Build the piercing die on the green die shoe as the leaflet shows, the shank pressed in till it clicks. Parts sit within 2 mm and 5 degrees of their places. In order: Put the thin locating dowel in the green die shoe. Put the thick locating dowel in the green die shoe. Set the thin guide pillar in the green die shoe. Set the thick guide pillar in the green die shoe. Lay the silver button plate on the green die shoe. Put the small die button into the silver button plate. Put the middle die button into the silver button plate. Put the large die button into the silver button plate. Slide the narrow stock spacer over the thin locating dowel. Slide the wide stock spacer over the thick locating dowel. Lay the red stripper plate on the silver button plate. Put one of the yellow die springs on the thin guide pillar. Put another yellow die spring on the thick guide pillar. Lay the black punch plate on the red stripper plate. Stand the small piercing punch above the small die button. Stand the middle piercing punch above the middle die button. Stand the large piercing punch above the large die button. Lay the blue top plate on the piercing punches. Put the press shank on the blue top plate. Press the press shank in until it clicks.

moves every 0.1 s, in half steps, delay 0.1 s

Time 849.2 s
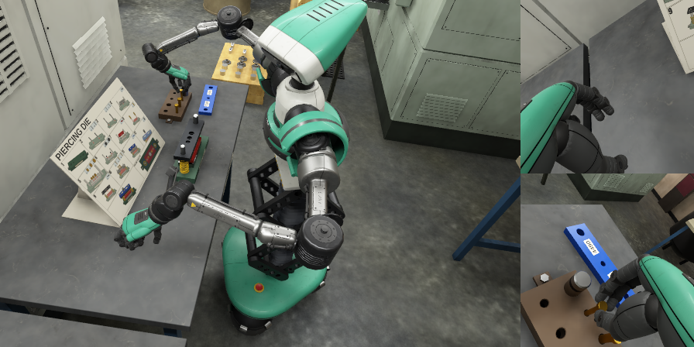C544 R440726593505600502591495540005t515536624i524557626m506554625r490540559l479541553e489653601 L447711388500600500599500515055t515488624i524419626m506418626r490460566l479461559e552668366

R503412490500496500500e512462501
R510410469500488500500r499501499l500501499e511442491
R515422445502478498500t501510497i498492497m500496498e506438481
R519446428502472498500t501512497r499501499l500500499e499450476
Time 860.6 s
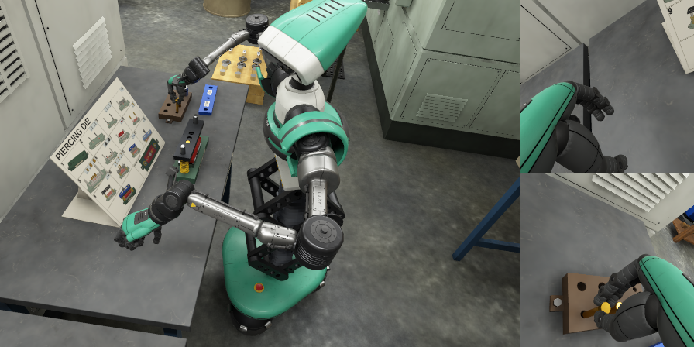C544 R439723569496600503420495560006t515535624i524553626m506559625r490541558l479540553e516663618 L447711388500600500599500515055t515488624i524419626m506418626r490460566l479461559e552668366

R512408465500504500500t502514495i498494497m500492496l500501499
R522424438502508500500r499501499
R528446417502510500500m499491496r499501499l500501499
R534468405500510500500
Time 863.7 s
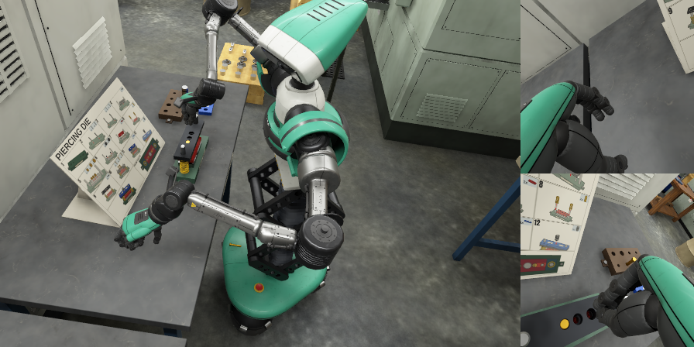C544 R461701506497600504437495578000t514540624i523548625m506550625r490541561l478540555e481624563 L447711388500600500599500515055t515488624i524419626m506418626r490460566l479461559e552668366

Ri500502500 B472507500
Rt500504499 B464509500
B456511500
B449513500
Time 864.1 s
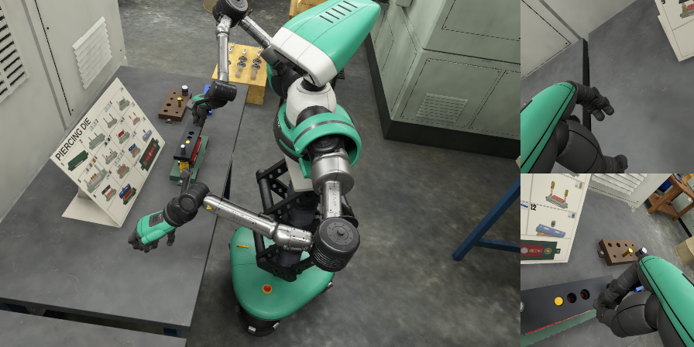C544 R472701505497600504437495578000t514540624i523548625m506550625r490541561l479540555e493624562 L458711387500600500599500515055t515488624i524419626m506418626r490460566l479461559e564668365

Ri501502500 B444514500
B440515500
B436516500
B433517500
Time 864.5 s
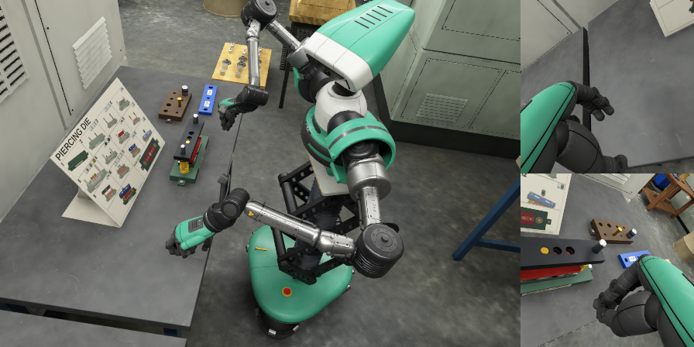C544 R496701503497600504437495578000t514540624i523548625m506550625r490541561l479540555e517624559 L482711385500600500599500515055t515488624i524419626m506418626r490460566l479461559e588668363

B432517500
B432517500
B433516500
B436516500
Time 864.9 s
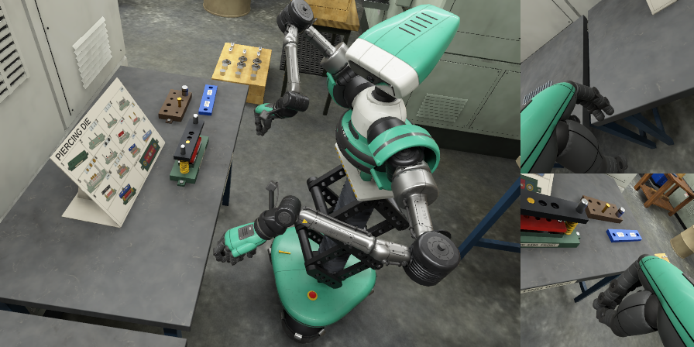C544 R527701500497600504437495578000t514540624i523547625m506550625r490541561l479540555e547624557 L513711382500600500599500515055t515488624i524419626m506418626r490460566l479461559e618668360

Rt501504499 B440515500
B445514500
B451512500
B458510500
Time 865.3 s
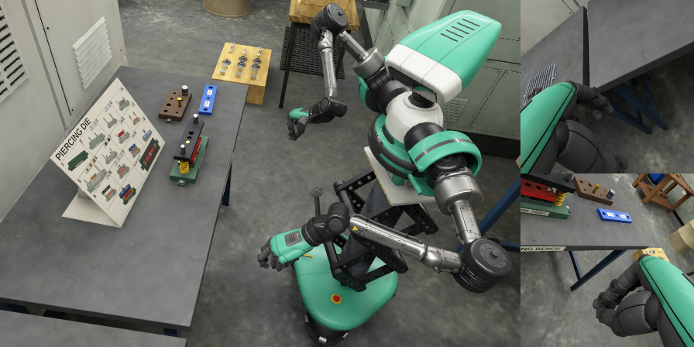C544 R554701498497600504437495578000t514540624i523548625m506550625r490541561l479540555e574624554 L540711379500600500599500515055t515488624i524419626m506418626r490460566l479461559e645668357

B466508500
B474507500
B482505500
B491502500
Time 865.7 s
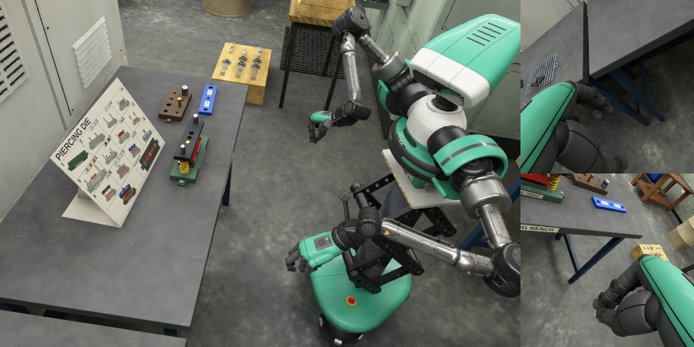C544 R570701496496600504437495578000t514540624i523548625m506550625r490541561l479540555e590624553 L556711378500600500599500515055t515488624i524419626m506418626r490460566l479461559e661668356

hold
hold
hold
hold
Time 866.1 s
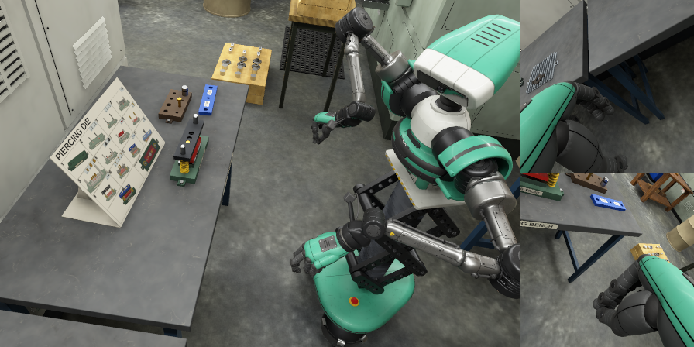C544 R572701496497600504437495578000t514540624i523548625m506550625r490541561l479540555e592624552 L558711378500600500599500515055t515488624i524419626m506418626r490460566l479461559e663668356

hold
hold
hold
hold
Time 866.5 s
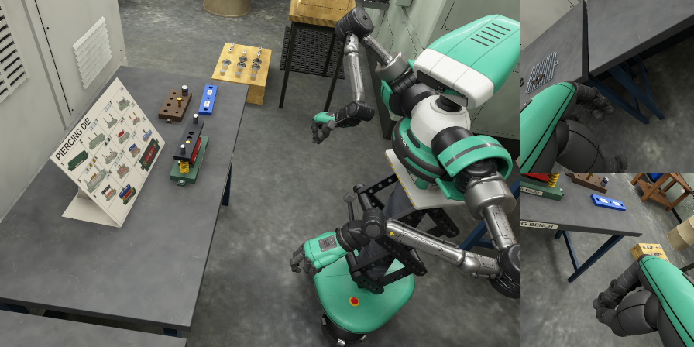C544 R572701496497600504437495578000t514540624i523548625m506550625r490541561l479540555e592624552 L558711377500600500599500515055t515488624i524419626m506418626r490460566l479461559e663668356

hold
R500506500e494514503 L500506500e500508500
R500516500e485532504 L500516500e498520500
R500528500e481546506 L500528500e498530498
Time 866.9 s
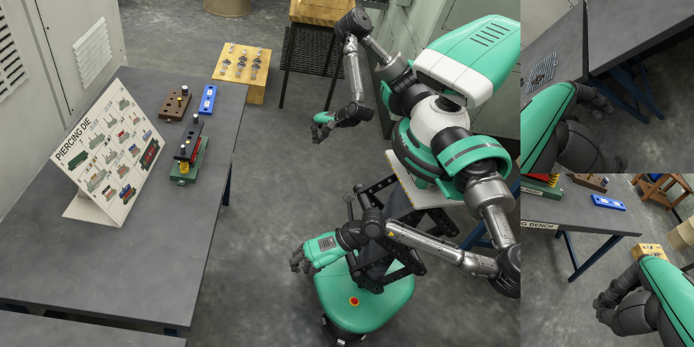C544 R572701496497600504437495578000t514540624i523548625m506550625r490541561l479540555e592625553 L558712377500600500599500515055t515488624i524419626m506418626r490460566l479461559e663668356

R498536500500500498500e481554506 L498536500e498536498
R498544500e477564505 L498544500500500498500e498544498
R500550500e475566503 L500550500e498542498
R500546500e478562501 L502548500e500540498
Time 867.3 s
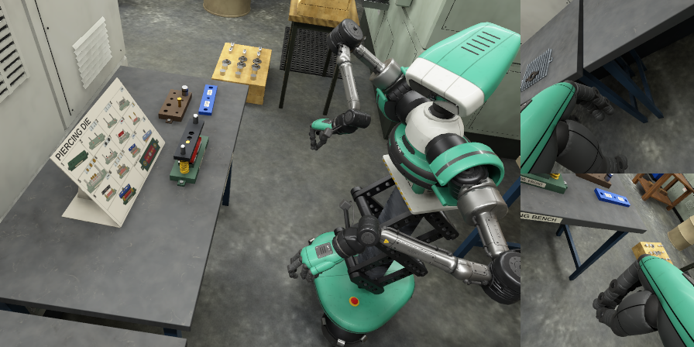C544 R572710496498600504437495578000t514540624i523548625m506550625r490541561l479540555e587636554 L557720378501600500599499515055t515488624i524419626m506418626r490460566l479461559e663676355

R500544500e480560502 L500544500e500538498
R500542500e480558502 L500542500e498538498
R500538502e482554502 L500538500e498536498
R500534500e484550502 L500536500e498534498
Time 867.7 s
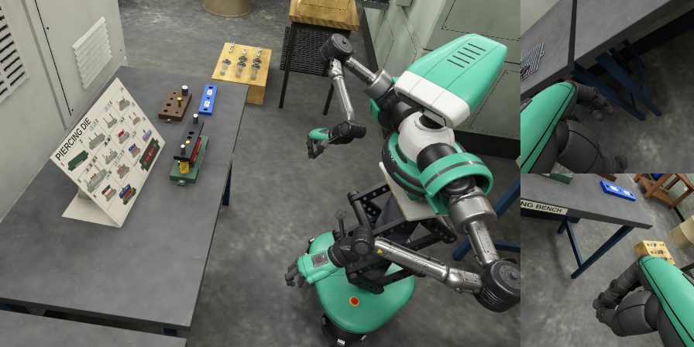C544 R571721496498600504437495578000t514540624i523548625m506550625r490541561l479540555e581652554 L558731377501600500599499515055t515488624i524419626m506418626r490460566l479461559e662686355

R500538500e482554500 L500538500e498534498
R500544500e478562499 L500544500e498536498
R500542500500500498500e478560499 L500542500e498536498
R500542500e478560499 L500540500e498534498
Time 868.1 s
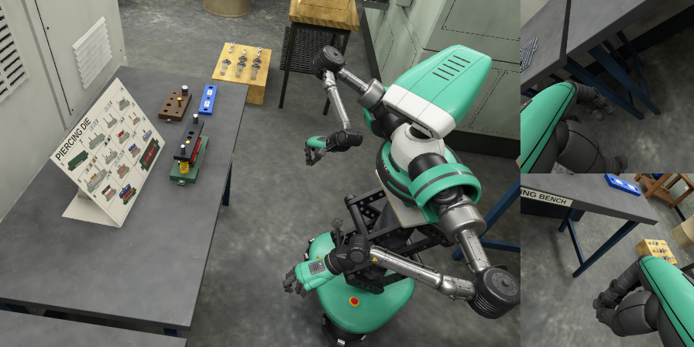C544 R571729496498600504437495578000t514540624i523548625m506550625r490541561l479540555e578662554 L557739377501600500599499515055t515488624i524419626m506418626r490460566l479461559e662692354

R500540500e480556500 L500540500e498532498
R500538500e482548498 L500538500e498528500
R500534500e486538496 L502534500500500498500e500526500
R500534500e488534497 L502532500e500522500
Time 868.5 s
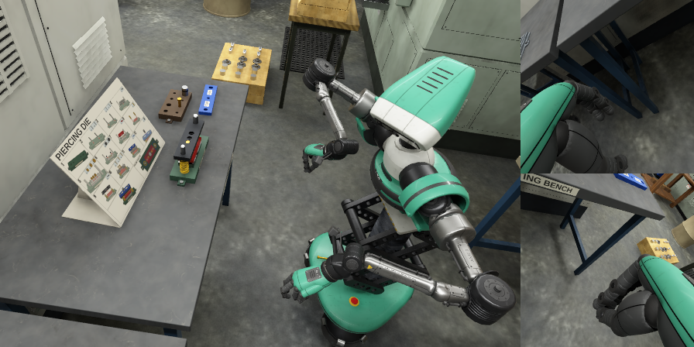C544 R571738496499600504437496578000t514540624i523548625m506550625r490541561l479540555e574674554 L557748377501600500599499515055t515488624i524419626m506418626r490460566l479461559e662699354

R500536500e488536497 L500536500e500524500
R500542500e484542496 L500544500e500528502
R500540500e486542496 L500540500e502526502
R500540500e486540496 L500540500e501524504
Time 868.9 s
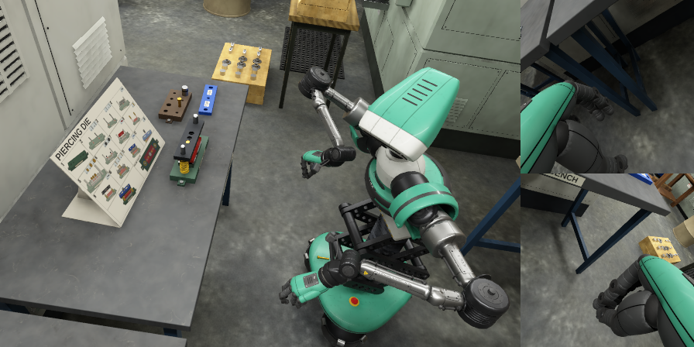C544 R571746496499600504437496578000t514540624i523548625m506550625r490541561l479540555e571682554 L558757377502600500599498515055t515488624i524419626m506418626r490460566l479461559e662705354

R502540502e487542494 L502542500e501524506
R500542500e485542494 L500542500e501522508
R498546500e485544494 L500540500e503520508
R496554500500500496500e479554493 L500536500e503520510
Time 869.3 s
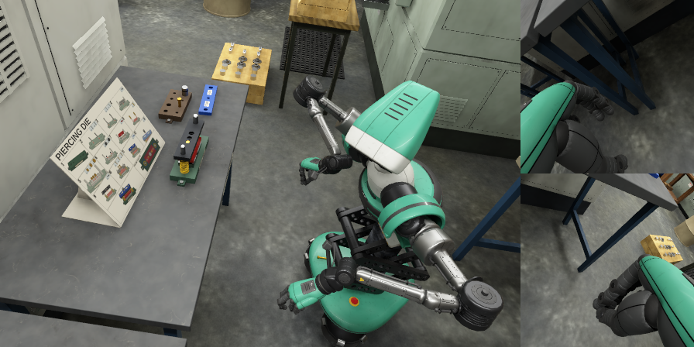C544 R571755496499600504437496578000t514540624i523548625m506550625r490541561l479540555e568691553 L558766377502600500599498515055t515488624i524419626m506418626r490460566l479461559e662709356

R492564499503500492500e472566495 L500534500e504520513
R490564499503500492500e470570496 L500530500500500502500e506522517
R492552499501500494500e474562497 L502522500e508520517
R496532500500500496500e484540500 L502510502e507510511
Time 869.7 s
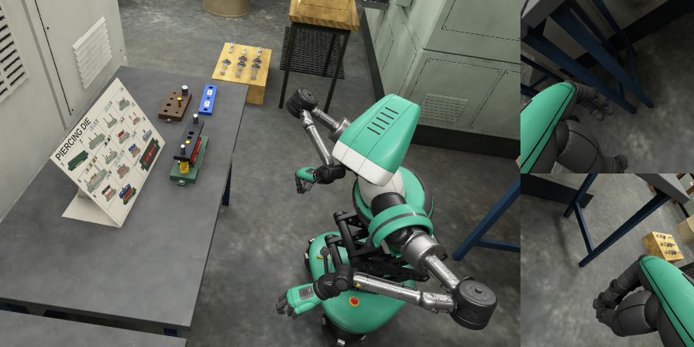C544 R570768496503600505437498578000t514540624i523548625m506550625r490541561l479540555e562704552 L557773377501600499599499515055t515488624i524419626m506418626r490460566l479461559e663714358

R500514500 L504500500502500502500
L504498500
L502502500500500500500
hold
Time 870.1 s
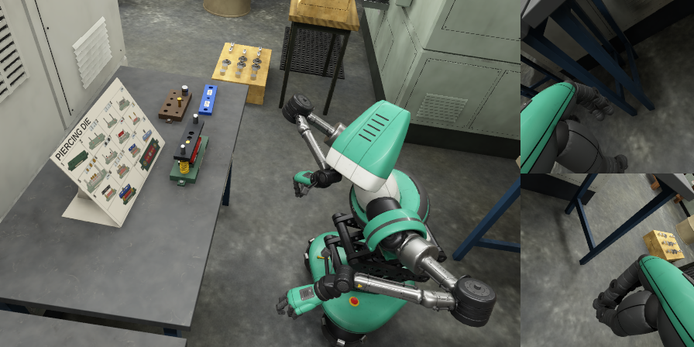C544 R569772496504600505437498578000t514540624i523548625m506550625r490541561l479540555e560709551 L558774378499600500599501515055t515488624i524419626m506418626r490460566l479461559e664715361

hold
Ri501505501
Rt500499500i502509503m500498499
Rt499485503i503523505m499491488r500500501
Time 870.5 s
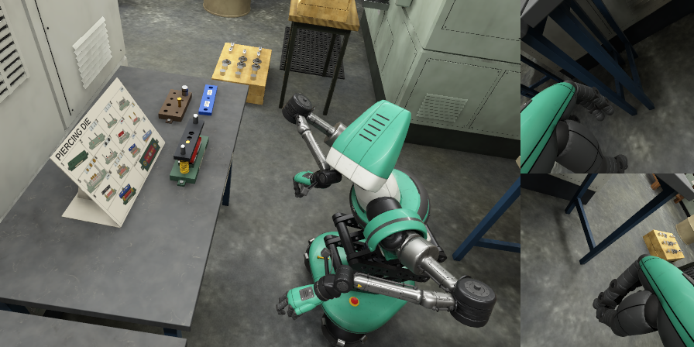C544 R569772496504600505437498578000t514540624i524550625m506550625r490541561l479540555e560709551 L558774378500600500599500515055t515488624i524419626m506418626r490460566l479461559e664715360

Rt498467503i498542503m499487469r500500502l500499501
Rt497453499i494547498m499493457r500499504l500500502
Rt501463497i491535495m501502463r500499505l500500502
Rt502475495i494520495r500499503l500500502
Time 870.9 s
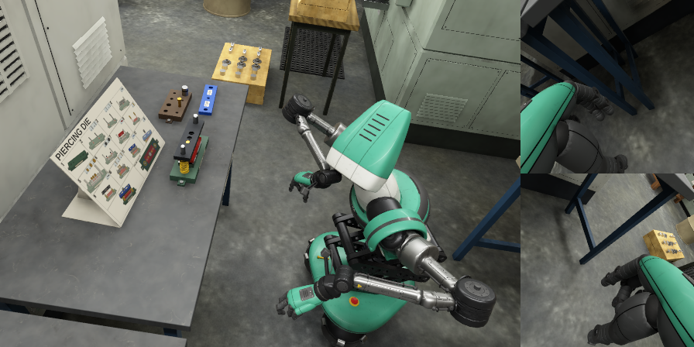C544 R569772496504600505437498578047t512504627i521594628m504538587r490540563l479540556e560709551 L558774378500600500599500515055t515488624i524419626m506418626r490460566l479461559e664715360

Ri496508497m501503493r500500502l500500502
Rt501495499i498503499m501501498
Rt501499500l500499501
Ri499501500
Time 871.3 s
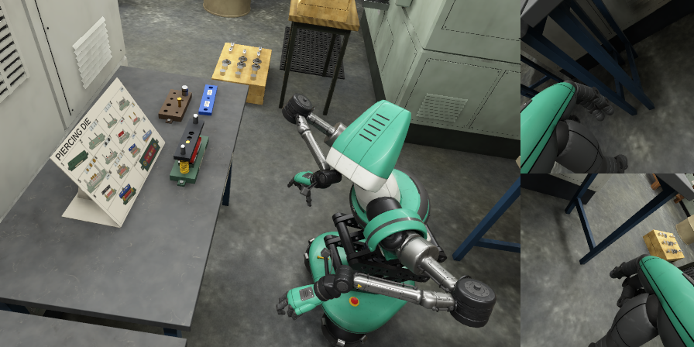C544 R569772496504600505437498578072t514487623i516606624m506543575r490540566l479540559e560709551 L558774378500600500599500515055t515488624i524419626m506418626r490460566l479461559e664715360

R500508502500502498500
R501528506505506495500l500500501e501494494
R503552510507512491500e502488484
R504572513510516487500e499490476
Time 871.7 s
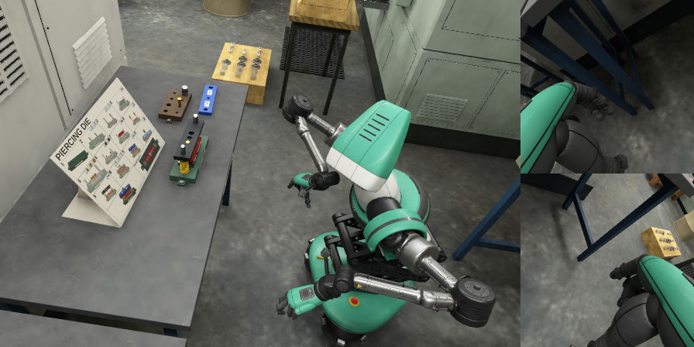C544 R570778497509599508441499581071t515487623i515604624m506543574r490540566l478539560e560708550 L558774378500600500599500515055t515488624i524419626m506418626r490460566l479461559e664715360

R504582515510518483500e498492468
R504586517510520483500e488514470
R504586517510520483500e479536475
R506588517508520483500
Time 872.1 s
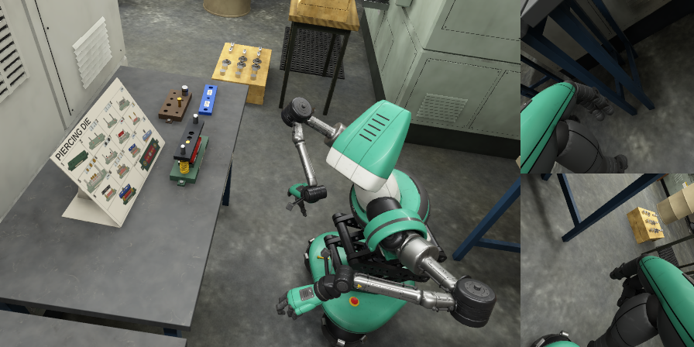C544 R571794500521597513451499587071t515487623i515604624m506543574r490540566l478539560e559709545 L558774378500600500599500515055t515488624i524419626m506418626r490460566l479461559e664715360

R506588517508518481500
R508586515508518481500
R513586512506520483500
R517586510506520483500
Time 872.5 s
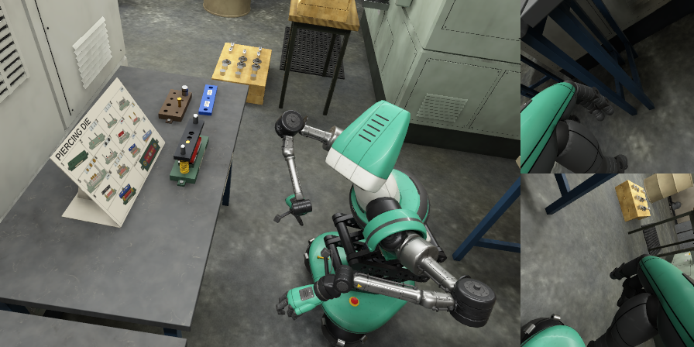C544 R573813503536592515464499593071t515487623i515604624m506543574r490540566l478539560e554721541 L558774378500600500599500515055t515488624i524419626m506418626r490460566l479461559e664715360

R523586509504518480500e489578495
R527584507504518480500
R532584504504520482500
R536582502504520482500
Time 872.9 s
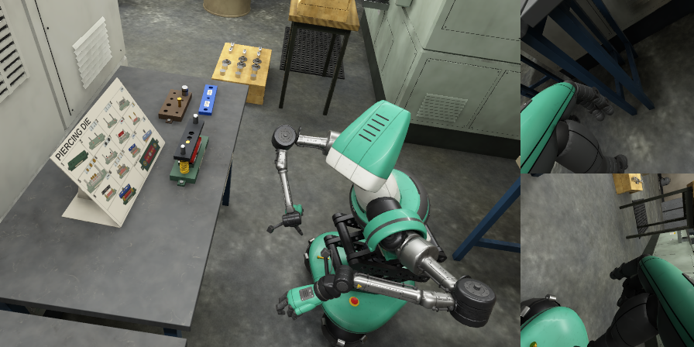C544 R579832505551585512478500597071t515487623i515604624m506543574r490540566l478539560e551738539 L558774378500600500599500515055t515488624i524419626m506418626r490460566l479461559e664715360

R538580501502520480500
R540578499500518480500
R545576495500518482500
R547576496500520482500e523584509
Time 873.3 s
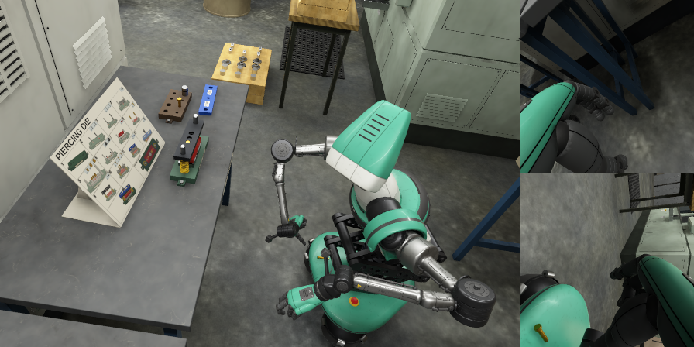C544 R589851504566575505493500600071t515487623i515604624m506543574r490540566l478539560e553758537 L558774378500600500599500515055t515488624i524419626m506418626r490460566l479461559e664715360

R547576496498520480500e527586511
R547576498498520480500
R545574495498516484500
R545572495499510492500e539570497
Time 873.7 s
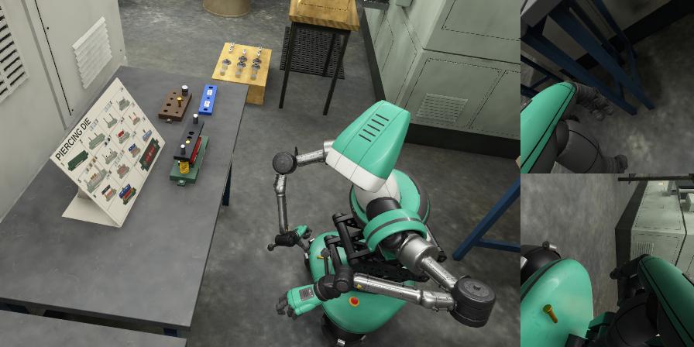C544 R599866503576565495506500600071t515487623i515604624m506543574r490540566l478539560e557771538 L558774378500600500599500515055t515488624i524419626m506418626r490460566l479461559e664715360

R543564495e537560492
R533548496e529542491
R519530496e519526496
Re510514501
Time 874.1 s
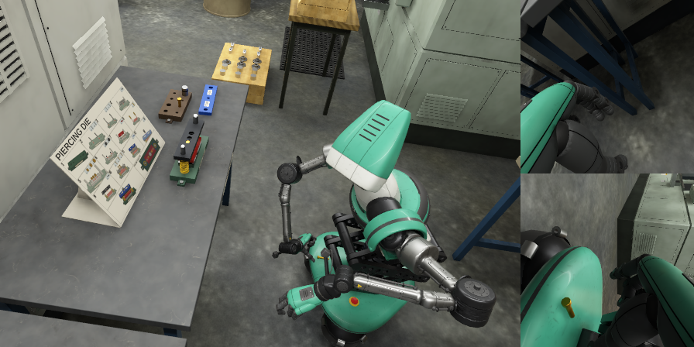C544 R607878502577564493509500600071t515487623i515604624m506543574r490540566l478539560e565784536 L558774378500600500599500515055t515488624i524419626m506418626r490460566l479461559e664715360

R502502500
hold
hold
R506508501t500504501i499496501
R512516501t500510501i499490501
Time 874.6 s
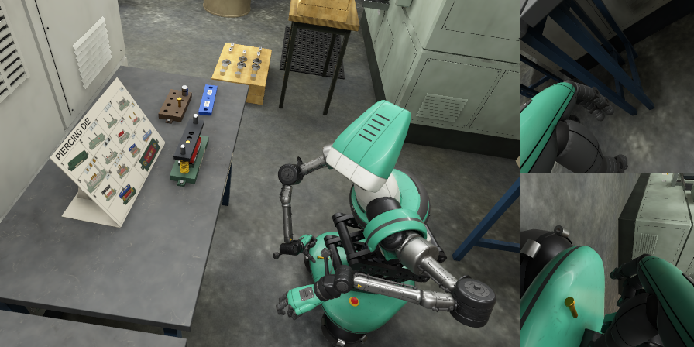C544 R607879502577564493509500600071t515488623i515604624m506543574r490540566l478539560e566786536 L558774378500600500599500515055t515488624i524419626m506418626r490460566l479461559e664715360

R518520502t500511501i500488501
R518520500t500513501i500491500e516518502
R518520500t500512500i500491499e518522504
R516520502t500512500i500490500e518520504
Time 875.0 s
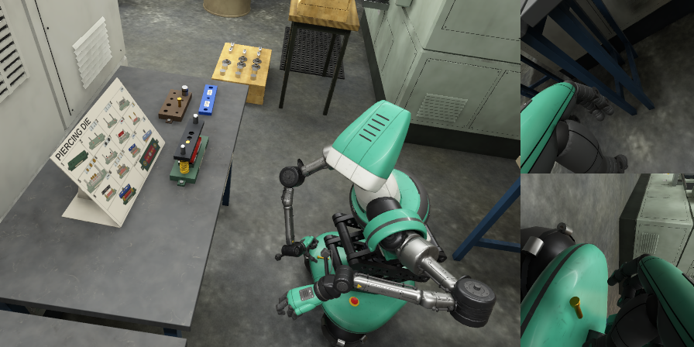C544 R610883503577564493509500600053t515499624i515591626m506543574r490540566l478539560e569789536 L558774378500600500599500515055t515488624i524419626m506418626r490460566l479461559e664715360

R518520502t500511500i500490500e518518504
R518520502500502500500t500511500i500489500e520518502
R518520500t500505500i500495500e520518502
R516520500t502523496i503477495m500500498r500501498l501500498e520518502
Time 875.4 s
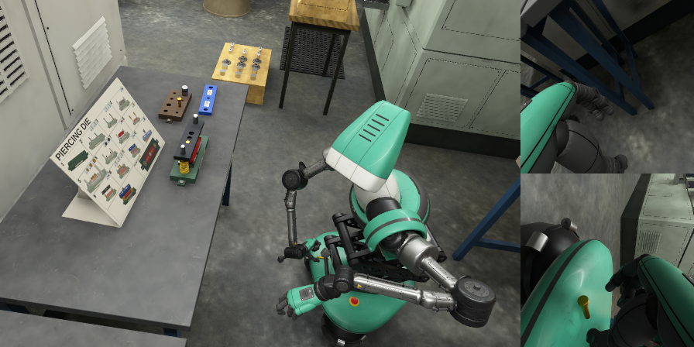C544 R614887503577564493509500600033t515513625i515579626m506543574r490540566l478539560e573793536 L558774378500600500599500515055t515488624i524419626m506418626r490460566l479461559e664715360

R516518502t500500499i500498500m500501500r500501500l501500500e520518502
R514516502t500501500i500497500e518514502
R510510501t499493502i498509502m500500501r500500501
hold
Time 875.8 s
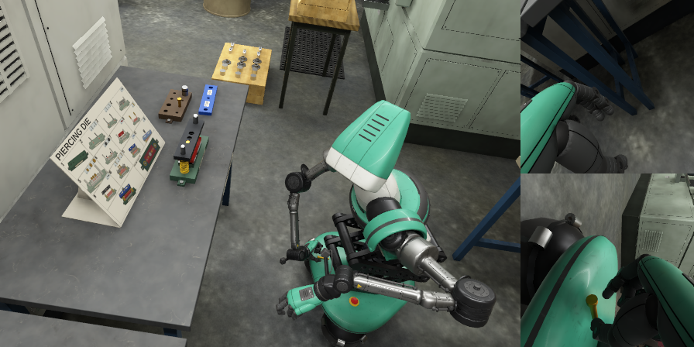C544 R617891503577564493510500600021t516521623i516570625m506544574r490541566l479539559e577797536 L558774378500600500599500515055t515488624i524419626m506418626r490460566l479461559e664715360

hold
hold
Rt499494500i506508500
Rt496478499i506522500
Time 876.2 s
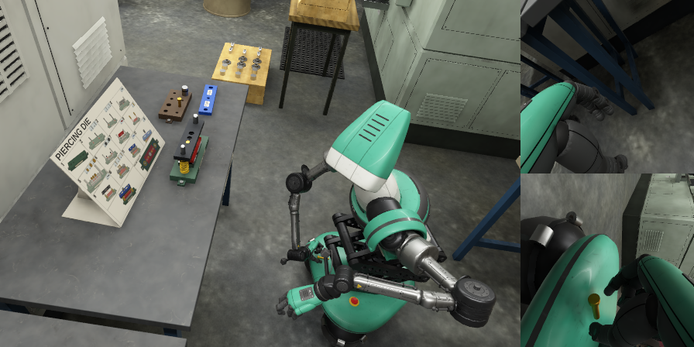C544 R618892503577564493510500600024t515519625i515574626m507543574r490541566l479539560e577797536 L558774378500600500599500515055t515488624i524419626m506418626r490460566l479461559e664715360

Rt495469498i506525499
Rt495467494i504525496
Rt496475492i502524492
Rt498486494i502524490
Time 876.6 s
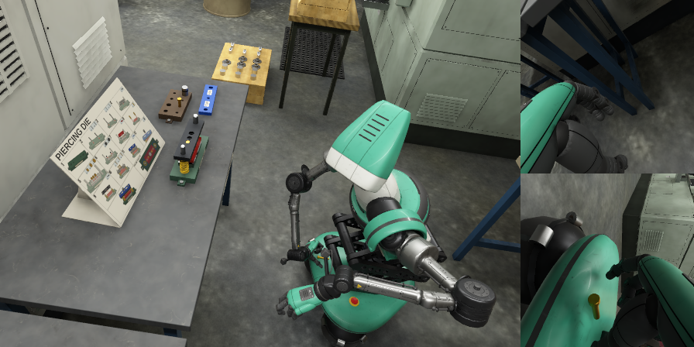C544 R618892503577564493510500600072t510486622i522603624m506543574r490541566l479539560e577797536 L558774378500600500599500515055t515488624i524419626m506418626r490460566l479461559e664715360

Ri501518492
Ri501511494
Ri501507497
hold
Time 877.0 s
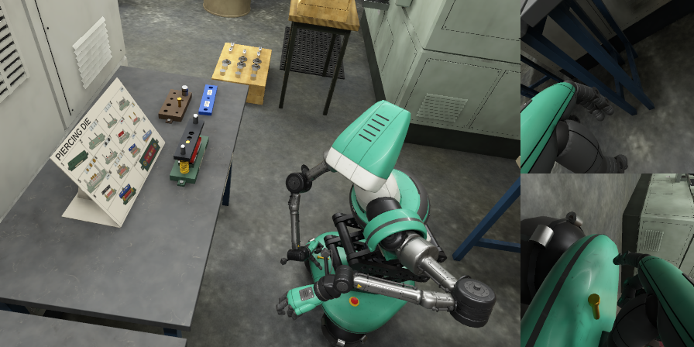C544 R618892503577564493510500600093t508476617i523625614m506543574r490541566l479539560e577797536 L558774378500600500599500515055t515488624i524419626m506418626r490460566l479461559e664715360

hold
Rt507517507i491464513
Rt507523507i491459513
Ri493464510
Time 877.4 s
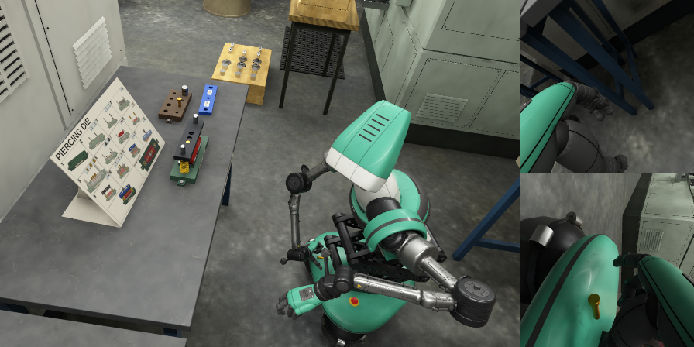C544 R618892503577564493510500600079t511483621i519610621m506543574r490541566l479539560e577797536 L558774378500600500599500515055t515488624i524419626m506418626r490460566l479461559e664715360

Rt502515502i499481502
Ri500487500
Rt500505499i500489500
Rt500503498i500489500
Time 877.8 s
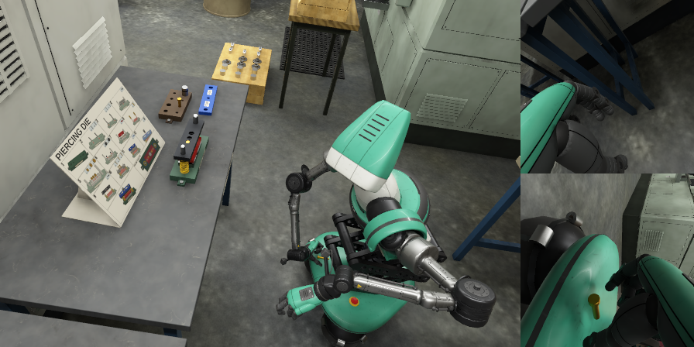C544 R618892503577564493510500600043t515503626i515580626m506543574r490541566l479539560e577797536 L558774378500600500599500515055t515488624i524419626m506418626r490460566l479461559e664715360

Rt500508499i500495500
Rt500511500i500494500
Rt500512500
Rt500512500
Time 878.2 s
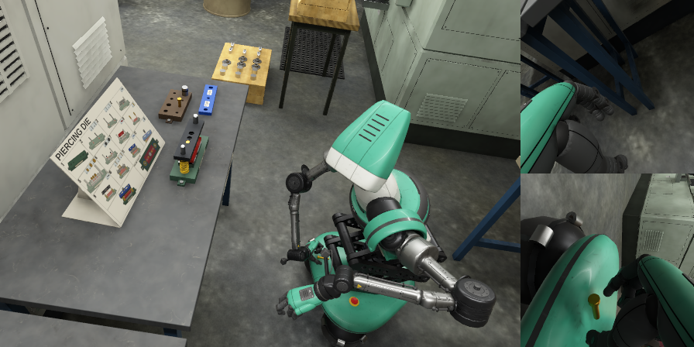C544 R618892503577564493510500600030t515512624i515571626m507543574r490541566l479539560e577797536 L558774378500600500599500515055t515488624i524419626m506418626r490460566l479461559e664715360

Rt500511500
Rt501512498i502486496m500500499r500500499l500500499
Rt499500500i499500500m499500500r500499500l500499500
Rt500502500i500498500
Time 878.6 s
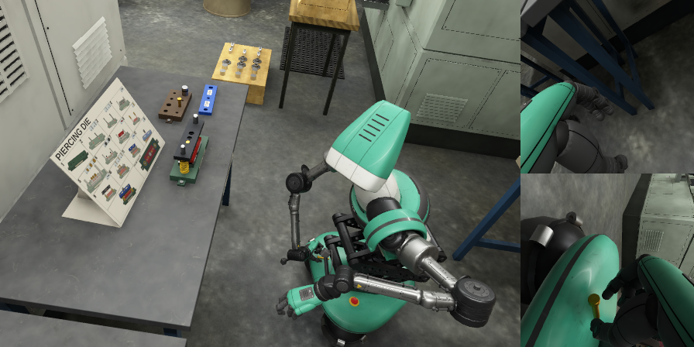C544 R618892503577564493510500600012t516526624i516563624m507543574r490541566l479539559e577797536 L558774378500600500599500515055t515488624i524419626m506418626r490460566l479461559e664715360

Rt499498501i499507502m500500501
hold
Rr500501500l500501500
hold
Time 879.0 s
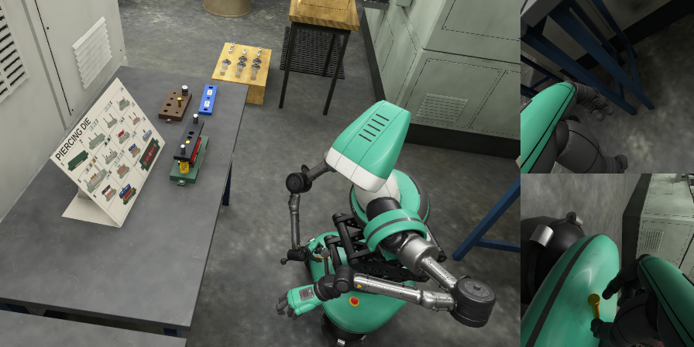C544 R618892503577564493510500600017t515524624i515568626m506543574r490540566l479539560e577797536 L558774378500600500599500515055t515488624i524419626m506418626r490460566l479461559e664715360

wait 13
R502502500
hold
R504504500
R504504500
R506504501
